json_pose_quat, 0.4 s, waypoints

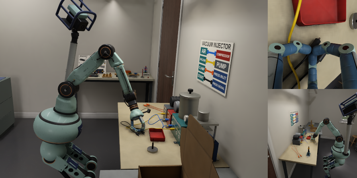R 464 -216 815, 28 -60 -75, -62 -71 33, 4, tips 0 -11 132, 7 4 130, -9 6 132. Base. Camera 280 -1503 1439, 9 96 -25, 100 -8 4
{"arm": {"position": [0.464, -0.216, 0.815], "rotation": [0.259, 0.893, -0.279, 0.240], "gripper": 0.004, "thumb": [0.000, -0.011, 0.132], "index": [0.007, 0.004, 0.130], "middle": [-0.009, 0.006, 0.132]}, "base": [0.000, 0.000, 0.000]}

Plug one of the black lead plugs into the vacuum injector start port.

{"arm": {"position": [0.477, -0.231, 0.855], "rotation": [0.237, 0.919, -0.199, 0.245], "gripper": 0.000, "thumb": [0.000, -0.006, 0.129], "index": [0.003, 0.001, 0.127], "middle": [-0.002, 0.001, 0.127]}}
